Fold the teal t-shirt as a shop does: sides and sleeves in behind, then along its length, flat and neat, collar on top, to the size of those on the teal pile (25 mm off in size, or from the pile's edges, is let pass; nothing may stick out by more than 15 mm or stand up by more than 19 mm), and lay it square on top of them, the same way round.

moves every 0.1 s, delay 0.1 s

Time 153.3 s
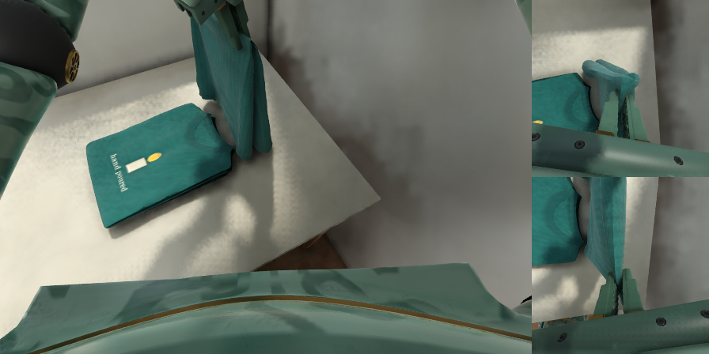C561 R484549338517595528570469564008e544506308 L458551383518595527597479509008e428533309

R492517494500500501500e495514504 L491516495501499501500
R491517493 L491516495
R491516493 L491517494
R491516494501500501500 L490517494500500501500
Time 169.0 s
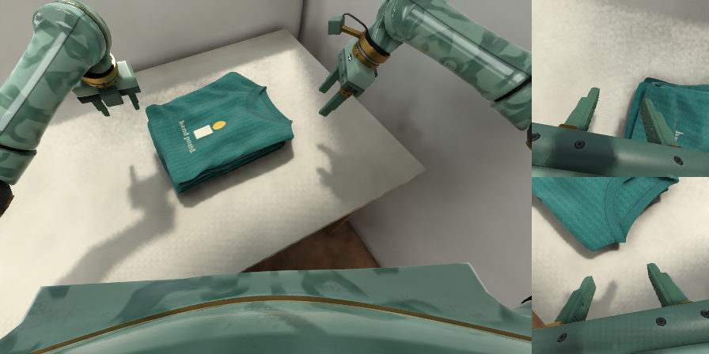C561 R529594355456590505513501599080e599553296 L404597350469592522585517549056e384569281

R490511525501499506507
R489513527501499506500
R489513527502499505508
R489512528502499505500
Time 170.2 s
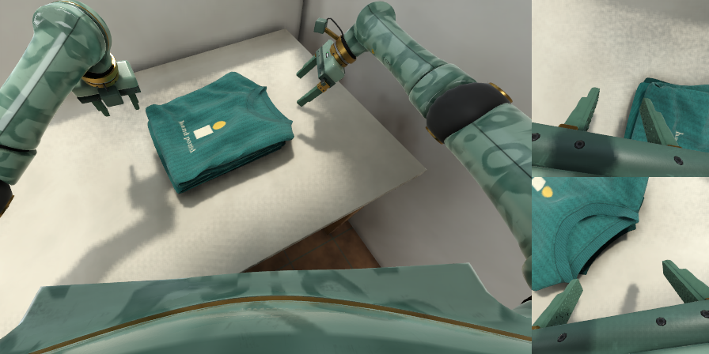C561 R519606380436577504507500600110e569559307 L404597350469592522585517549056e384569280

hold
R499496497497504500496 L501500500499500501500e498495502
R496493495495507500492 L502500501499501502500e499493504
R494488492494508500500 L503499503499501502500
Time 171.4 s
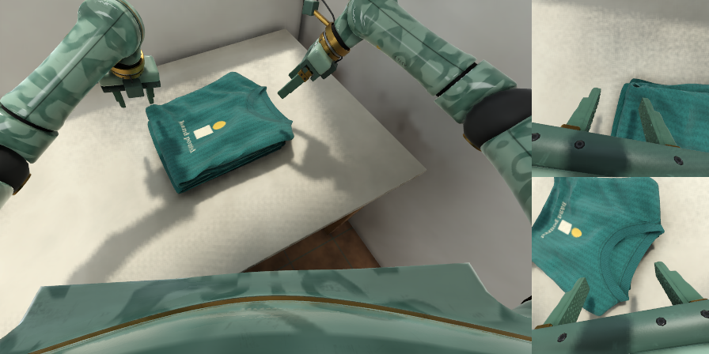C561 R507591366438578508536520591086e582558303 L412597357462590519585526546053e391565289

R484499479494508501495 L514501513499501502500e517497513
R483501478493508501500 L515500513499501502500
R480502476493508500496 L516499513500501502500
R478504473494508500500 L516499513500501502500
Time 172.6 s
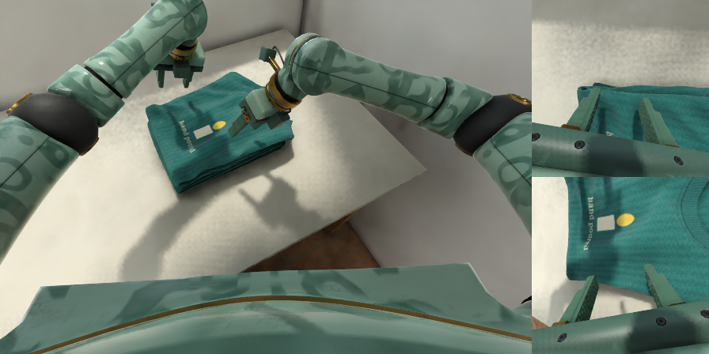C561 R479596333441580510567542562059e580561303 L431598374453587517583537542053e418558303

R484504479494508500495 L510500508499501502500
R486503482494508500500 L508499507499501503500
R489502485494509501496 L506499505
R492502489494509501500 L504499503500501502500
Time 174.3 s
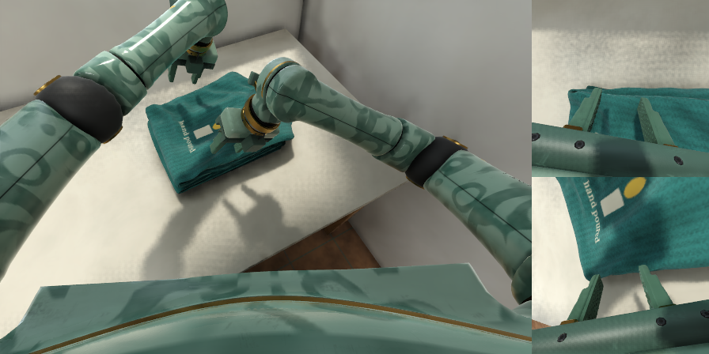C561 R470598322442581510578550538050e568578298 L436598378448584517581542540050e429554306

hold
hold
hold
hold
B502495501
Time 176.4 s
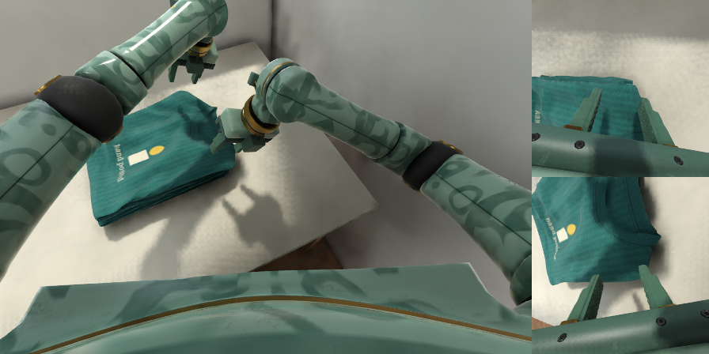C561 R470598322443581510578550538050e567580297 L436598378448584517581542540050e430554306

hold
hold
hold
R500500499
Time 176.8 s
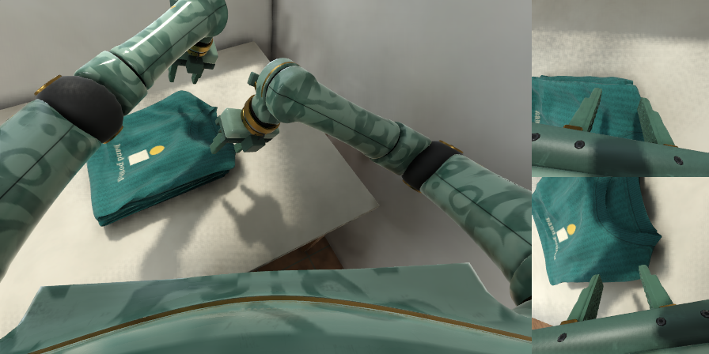C561 R470599322443581510578550538050e567580297 L436598378448584517581542540050e430554306

R500502499 L501502501
R501506499500499500503 L501505502500499500500
R501510499 L502509503
R501513499500499500500 L503512504500499500500
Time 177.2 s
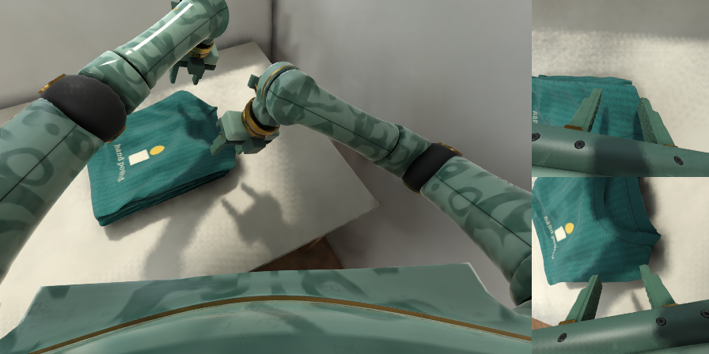C561 R470601322443581510578550538053e567580296 L436600379448584516581542541050e431554306

R501516499500499500500 L503514504500499500500
R501517499500499500503 L504514504
R501515499500499500500 L503514504500499500500
R501513499500499500500 L502512503
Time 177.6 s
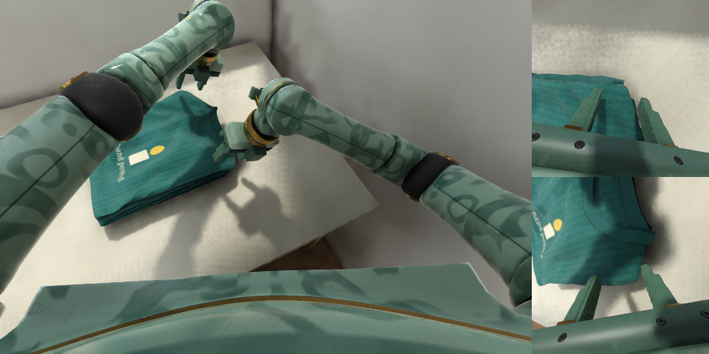C561 R471608322442581509577550539056e568583293 L438607381448584515581542542050e438553306

R501510499 L501509501
R500508499 L500508500
R500508500 L500508500
R500507500 L500507500
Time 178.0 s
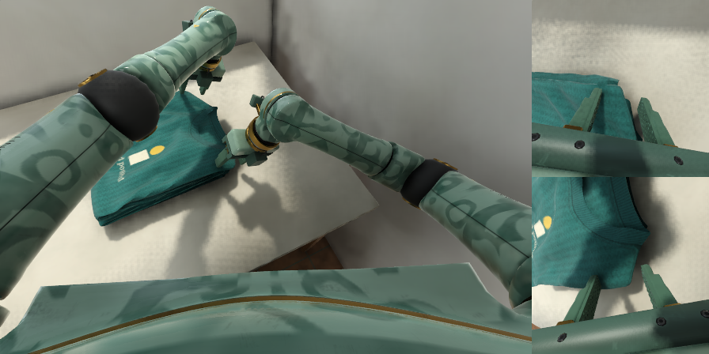C561 R471612322442581508577550540056e568586291 L438611382448584515580542542050e444552306

R500506499 L501506499
R500506499 L501505499e511498498
R500504499 L499504499
R500502499 L500502500
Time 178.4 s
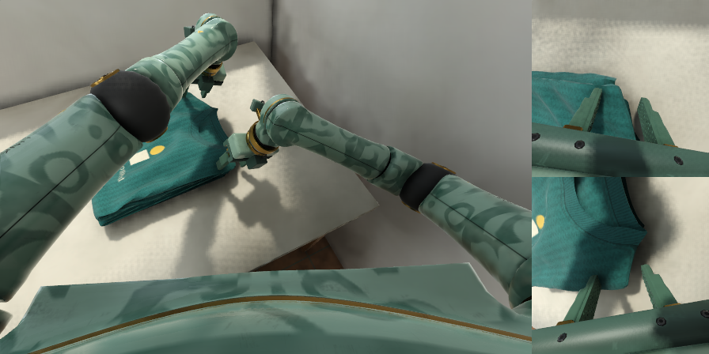C561 R471615322442581508577550540056e568587290 L438614381448584515580542542050e449551305

hold
R500500500
hold
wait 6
R499499499500500500493 L499499499500500500494e492504501
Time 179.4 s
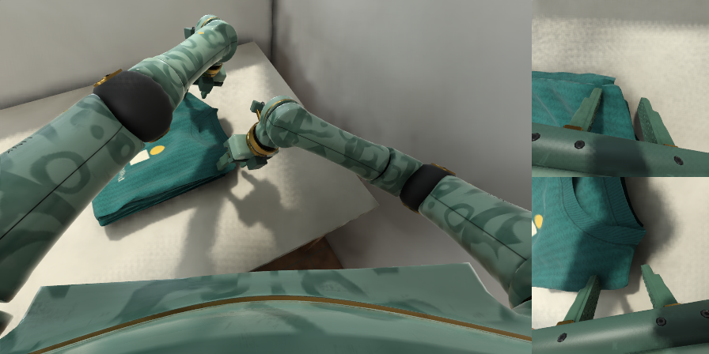C561 R471616322442581508577550540056e568587290 L438614382448584515580542542050e450551305

R497498498500500500486 L498499498500500500488e485506503
R496497498 L497498498e484507502
R497497498500500500493 L497497498500500500494e486505501
R497497497 L497497498e488504501
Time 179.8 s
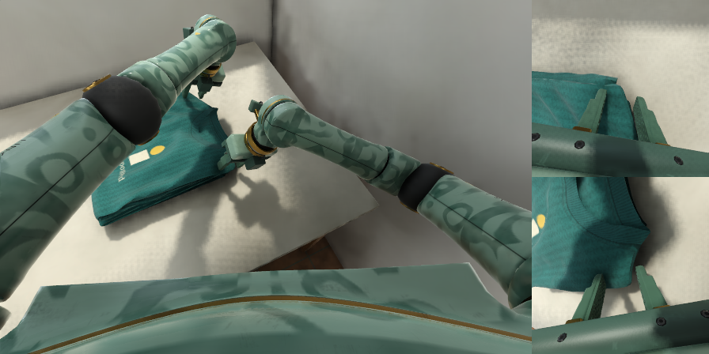C561 R470615321442581508577550540035e567587290 L437614381448584515580542542032e445553305

R497497497500500500492 L497498498500500500493e489504501
R497497498 L497498498
R497497498500500500494 L498498498500500500496
R497497498 L498497498
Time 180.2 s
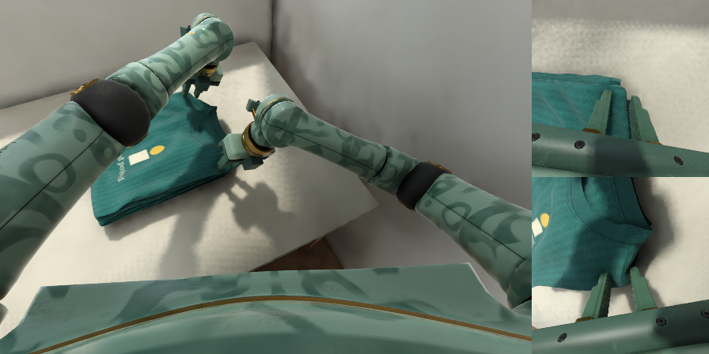C561 R469614320442581508577550540021e566587291 L436613380448584515580542542021e440555305

R497497498500500500494 L498497498500500500494
R497498498 L497498498
R498498498501500500496 L497499498500499500497
R498498499 L498498499
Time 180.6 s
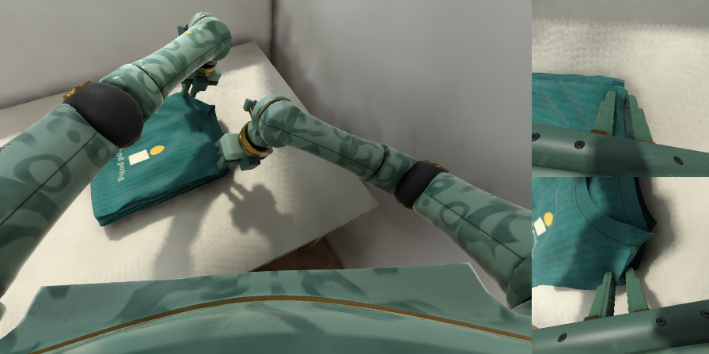C561 R467613320442581508577550540012e565587291 L435612380448584515580542542012e437556305

R498498499500500500496 L499498499500500500496
R498498499 L499498498
R498499498 L498499498500500500497
hold
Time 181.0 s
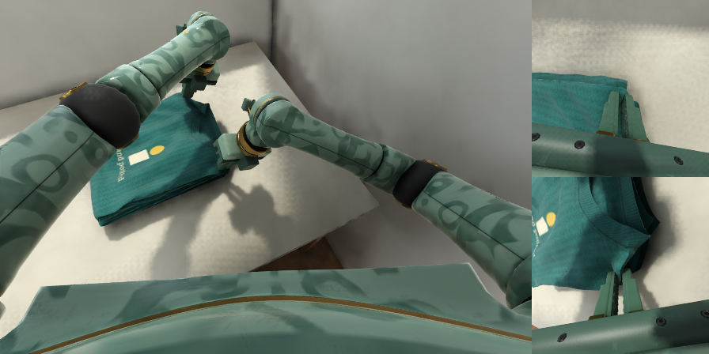C561 R466612319442581509577550540008e564587291 L434612379448584515580542542003e435556305

R500499499 L499499499500500500505
L500499500500500500495
hold
hold
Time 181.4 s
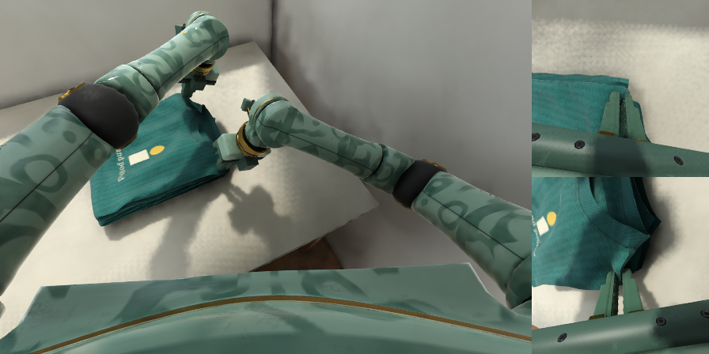C561 R466612319442581509577550540008e564586291 L434612379448584515580542542002e435556305

hold
L500500499
hold
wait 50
R499497499 L499497499
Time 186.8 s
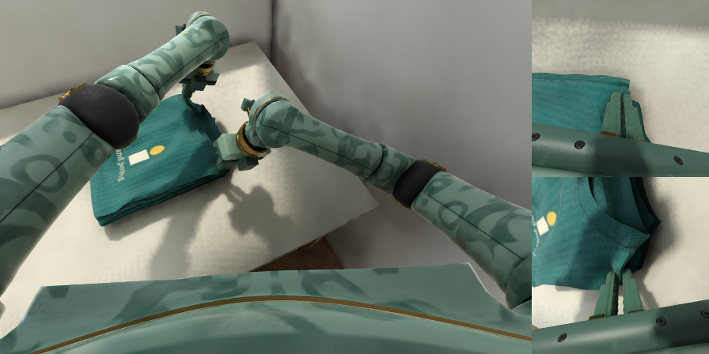C561 R466612319442581509577550540008e564586291 L434612379448584515580542542002e435556305

R499495499500500499500 L499494499
R498491499 L499492498501500499500
R498488499 L498489498
R497485498501500499500 L496486497
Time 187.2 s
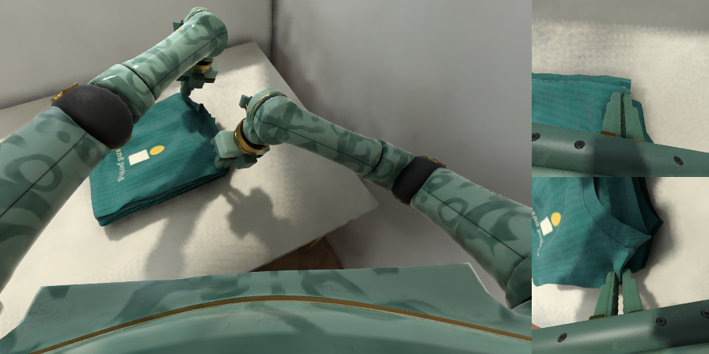C561 R466609319443582509577550540008e563585293 L434609379448584515580542542002e432557305

R496483498 L497484497
R496483498 L497483497
R497484498 L497484497
R497485498500500499500 L497485497
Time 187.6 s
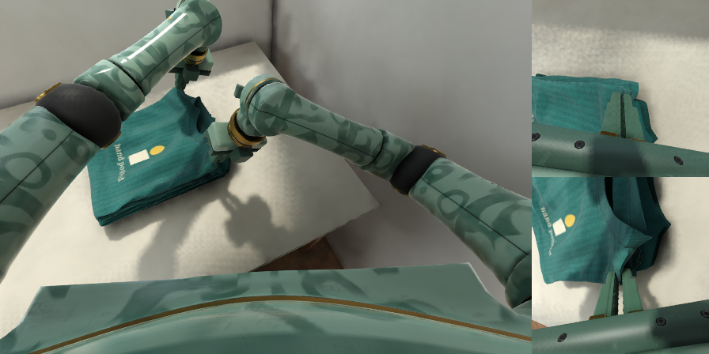C561 R464602318444582509578548540008e561581297 L432601378448584516581541542002e427556305

R497486498 L497487498500500499500
R498490498501499499500 L498490499
R499494499 L499494498
R500497499500500500500 L500497499
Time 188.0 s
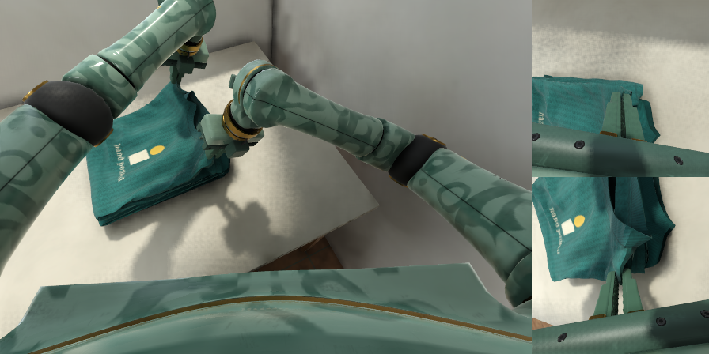C561 R463597318445583510578547542008e560578299 L431598377449585515581541542002e425555305

hold
R500499500
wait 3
L500499499
hold
hold
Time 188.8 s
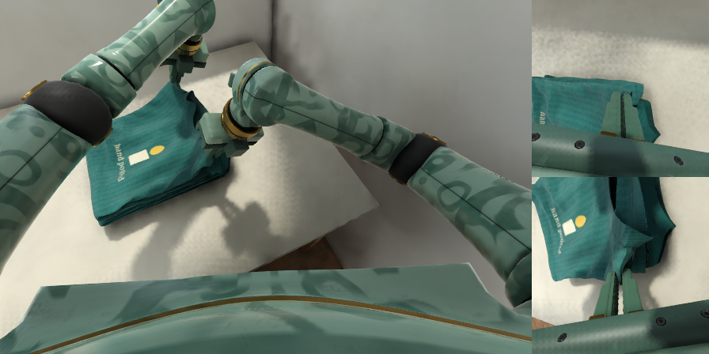C561 R463597318445583510578547541008e560577299 L431597377449585516581541542002e425555305

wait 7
R500497499501500499500e496500500 L500497499
R499495498501500498500 L499494498501500499500
R497491497501500497500 L497491497501500498500
R495487496502500497500 L495488496501500498500
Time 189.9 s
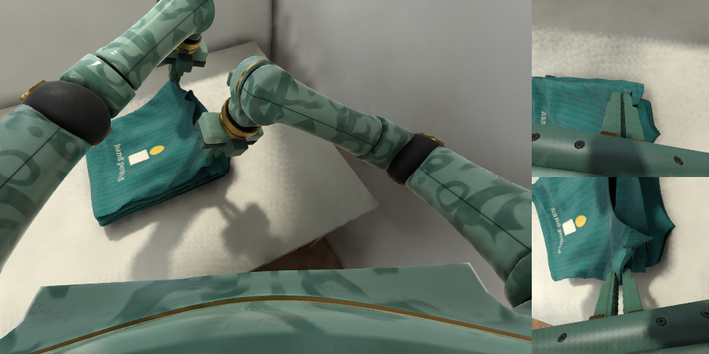C561 R463596318446584510579546542008e559577300 L431596377450585516581540543002e424555305

R494484495502500497500 L494485495
R493481494501500497500 L494483494501500499500
R492479494501500497500 L493481493
R491479494502500497500 L492480493500500499500e486493499
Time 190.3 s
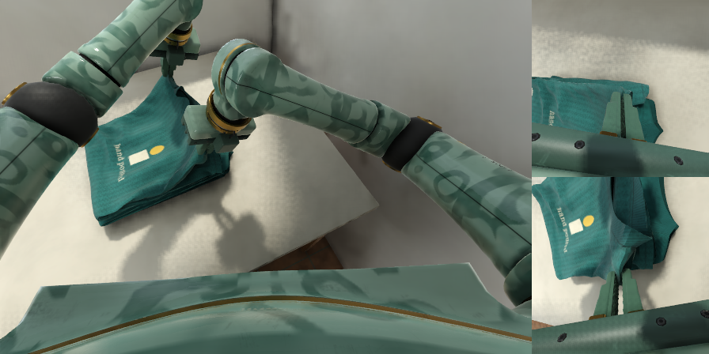C561 R460589316450586512581541543008e554571304 L429590375452586518582537543002e419555305

R491479493 L492480493500500498500e484487499
R491479492501500498500 L492480492e482484499
R492480492501500497500 L492481491501499499500e481483498
R492483493502500497500 L492483492501499499500e482482498
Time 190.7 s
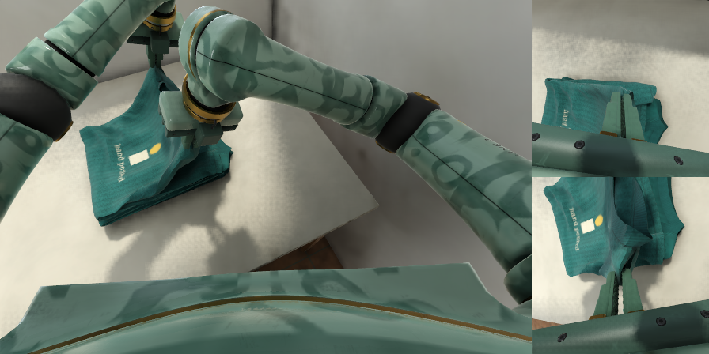C561 R456580313453587514582537543008e548562308 L425581372454587518583535543002e412550304

R492484493502500497500 L492484492501500498500e480481496
R491485491501500498495 L492485491501500497500e480482495
R491485490501500498500 L491485490501500497500e479481493
R490484489501500498500 L490485489501500497500e479481492
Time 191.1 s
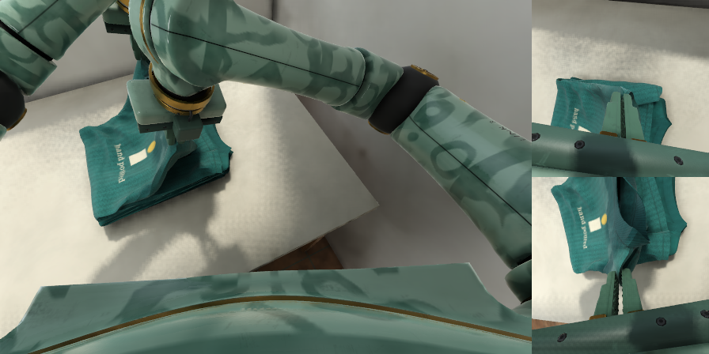C561 R453573310457589516584532544003e542553310 L421574369456587520584532544002e403542302

R489484487501500497500 L490484487501500497500e479482490
R489484486502500497500 L489484486501500497500e479481489
R490484486502500498500 L489485486501500497500
R490485487501500498500 L490485486
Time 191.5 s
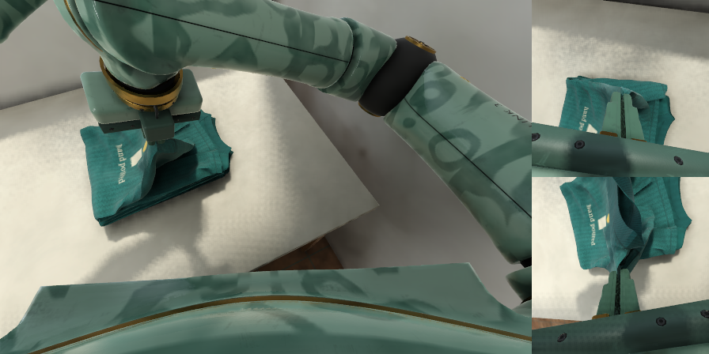C561 R448566304461590518585528545003e535544310 L417568364459589522585528545002e393534298

R490486487501500498500 L490486487501500498500
R490487486501500498500 L490486487501500497500
R491488487502500497500 L490488487501500497500
R492489488 L491489489501499498500
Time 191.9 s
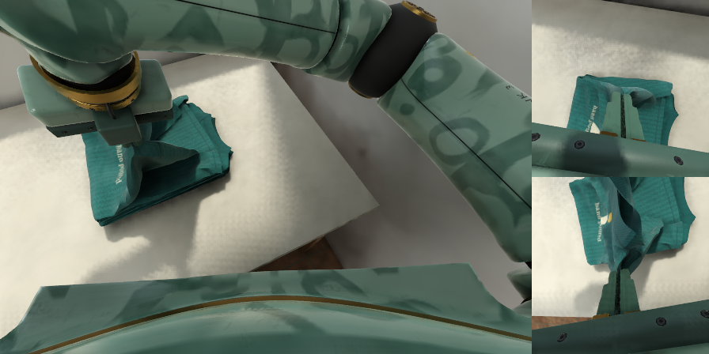C561 R443560299464591520586524545003e528535309 L412562358463590523586524545002e386530293

R494490490501499498500 L493491491501499498500
R495492493501500497500e489491495 L495492492501500498500
R496495495501500497500 L497494494502500497500
R498496496502500498500 L498496497502500497500
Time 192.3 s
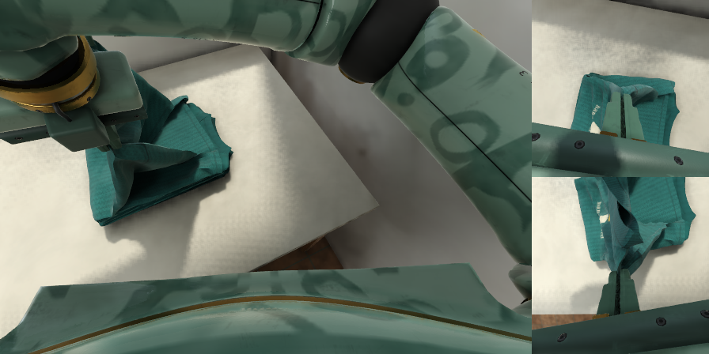C561 R440556295468592521587520545003e522529307 L409558354466591524587520546002e381528289

hold
L500499499
hold
hold
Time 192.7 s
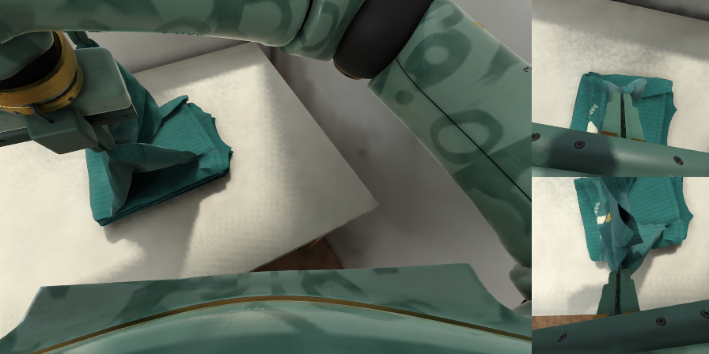C561 R440555294470592523587517546003e521527306 L408557353468591526587517546002e379528288

hold
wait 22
R501499500 L502499500
R503499501 L504499501 B499502501
R505499502 L507499503500501500500 B499503503
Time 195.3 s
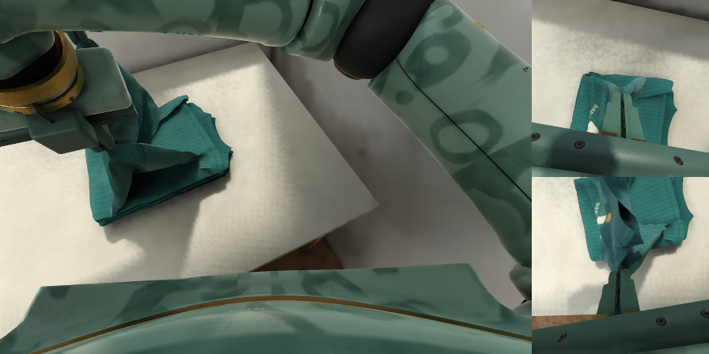C561 R440555294470592523587517546003e521527306 L408557353468591526587517546002e380528288

R506500502500501500500 L508499503 B499504504
R509500503 L511500505500501500500 B498506505
R511500505500501500500 L514500506500501500500 B497507506
R512499505500502499500 L515499507500502500500 B497508508
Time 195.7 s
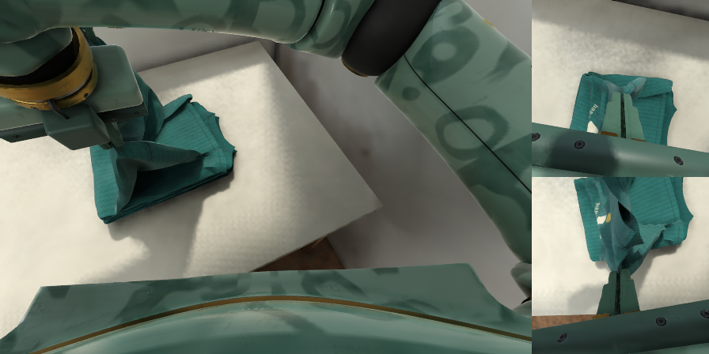C561 R443555295469592523588518545003e524527307 L412557355468591526588518545002e382528290

R514499505500502499500 L517498508 B497509509
R516500507500502500500 L520499508501502500500 B496511509
R517500508500502500500 L522500509501502500500 B496512510
R518499507500502500500e517502505 L523500509500503500500 B496512511
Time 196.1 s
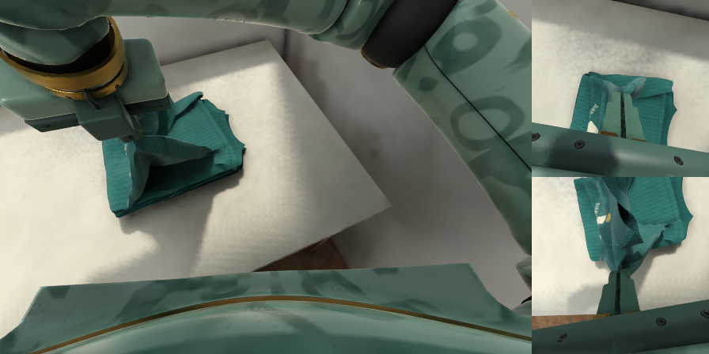C561 R449555298470592524589518542003e530526309 L420557358469591527589518543002e388527295

R520499508500502500500e518503505 L525499510500503499500 B495512512
R522500508500503500500e520501505 L527499511500502499500 B494514512
R522500508500503499500e520499504 L528499511501502500500 B495514513
R522499509500503499500e520499503 L528499511501503500500 B495515513
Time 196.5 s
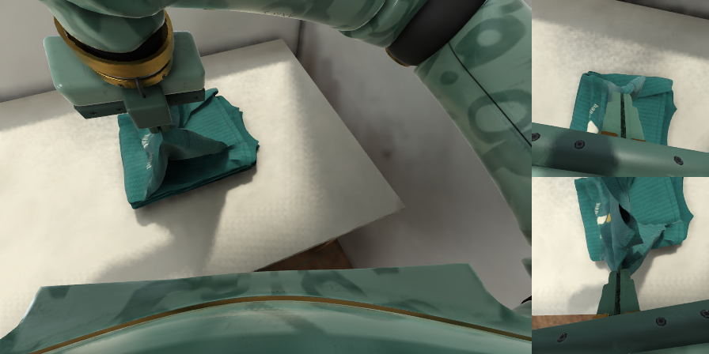C561 R459555302471592525590518539003e539527312 L432557364470592527590517539002e398527301

R523499509 L529500511500503500500 B494515514
R524500508500502500500 L530499511500503500500 B494515514
R524500507500503500500 L530498510501503500500 B494515514
R524499508500503499500 L531499510501503500500 B495516514
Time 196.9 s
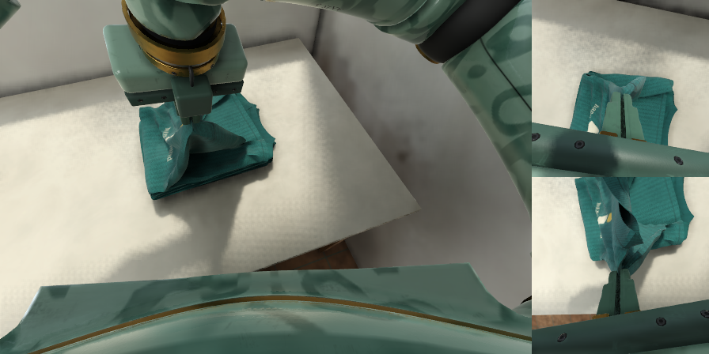C561 R468556306472592526592518536003e548528313 L443557368471592528592518536002e409527305

R524499508500503499500e522500500 L530500510501503500500 B495516514
R524500508500503500500e522503499 L529499510501503500500 B494515513
R523500506500503500500e523503499 L529499508500503500500 B494514513
R523499505500503500500e522501498 L530498507500503500500 B495514513
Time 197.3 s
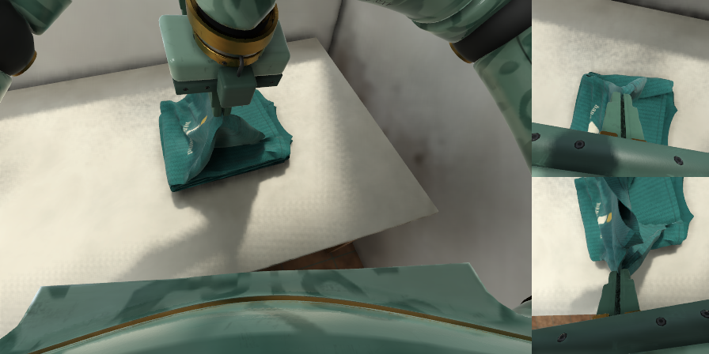C561 R478556309473592527593518532003e559528313 L457557373473591530593518532002e422527308

R521499506e522502498 L527499507501503500500 B495514512
R520500506500502499500e520501497 L525500507 B495513512
R519500504500503499500 L523499506501502500500 B496512511
R518499503500502500500 L523498505 B496511510
